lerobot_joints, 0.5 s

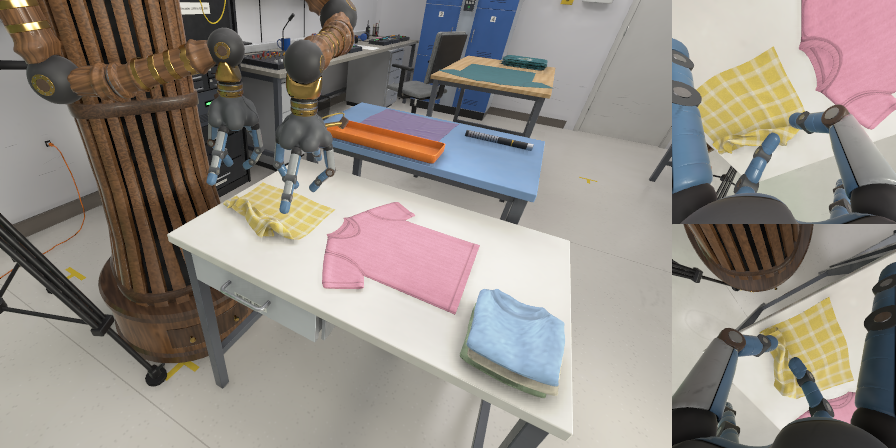R joints -69 2 15 106 -1 -109 13, 353 136 819, 0 0 -100, 76 65 0, 30, tips 0 -26 177, 144 0 159, 0 24 177, -143 0 160. L joints 62 50 -109 105 47 -86 -88, 555 218 820, 1 0 -100, 77 64 0, 26, tips 0 24 176, 144 0 160, 0 -22 175, -144 0 160. Torso joints 478. Base. Camera 1191 -205 1231, -63 53 -57, 61 79 6
{"right_j1.pos": -68.7, "right_j2.pos": 2.3, "right_j3.pos": 14.8, "right_j4.pos": 106.3, "right_j5.pos": -0.8, "right_j6.pos": -108.7, "right_j7.pos": 13.4, "right_grip.pos": 15, "right_thumb_x.pos": 0.0, "right_thumb_y.pos": -25.8, "right_thumb_z.pos": 177.2, "right_index_x.pos": 144.0, "right_index_y.pos": -0.3, "right_index_z.pos": 159.5, "right_middle_x.pos": -0.2, "right_middle_y.pos": 23.8, "right_middle_z.pos": 176.6, "right_ring_x.pos": -143.0, "right_ring_y.pos": 0.0, "right_ring_z.pos": 160.3, "left_j1.pos": 61.9, "left_j2.pos": 50.4, "left_j3.pos": -108.6, "left_j4.pos": 105.3, "left_j5.pos": 46.6, "left_j6.pos": -85.9, "left_j7.pos": -88.3, "left_grip.pos": 13, "left_thumb_x.pos": 0.0, "left_thumb_y.pos": 23.6, "left_thumb_z.pos": 176.2, "left_index_x.pos": 143.8, "left_index_y.pos": 0.0, "left_index_z.pos": 159.6, "left_middle_x.pos": 0.3, "left_middle_y.pos": -21.7, "left_middle_z.pos": 175.1, "left_ring_x.pos": -143.8, "left_ring_y.pos": 0.0, "left_ring_z.pos": 159.6, "t1.pos": 478.2, "forward.pos": 0.0, "left.pos": 0.0, "turn_left.pos": 0.0}

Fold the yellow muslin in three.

{"right_j1.pos": -69.0, "right_j2.pos": 4.8, "right_j3.pos": 12.5, "right_j4.pos": 101.6, "right_j5.pos": -1.1, "right_j6.pos": -106.2, "right_j7.pos": -1.0, "right_grip.pos": 20, "right_thumb_x.pos": 0.0, "right_thumb_y.pos": -29.2, "right_thumb_z.pos": 178.6, "right_index_x.pos": 146.4, "right_index_y.pos": -0.3, "right_index_z.pos": 157.8, "right_middle_x.pos": -0.3, "right_middle_y.pos": 29.1, "right_middle_z.pos": 178.6, "right_ring_x.pos": -144.4, "right_ring_y.pos": 0.0, "right_ring_z.pos": 158.6, "left_j1.pos": 68.0, "left_j2.pos": 47.0, "left_j3.pos": -108.9, "left_j4.pos": 105.1, "left_j5.pos": 43.8, "left_j6.pos": -87.1, "left_j7.pos": -76.9, "left_grip.pos": 20, "left_thumb_x.pos": 0.0, "left_thumb_y.pos": 29.0, "left_thumb_z.pos": 179.2, "left_index_x.pos": 146.7, "left_index_y.pos": 0.0, "left_index_z.pos": 157.1, "left_middle_x.pos": 0.3, "left_middle_y.pos": -29.1, "left_middle_z.pos": 179.0, "left_ring_x.pos": -146.0, "left_ring_y.pos": 0.0, "left_ring_z.pos": 157.4, "t1.pos": 478.1, "forward.pos": 0.2, "left.pos": 0.0, "turn_left.pos": 0.0}
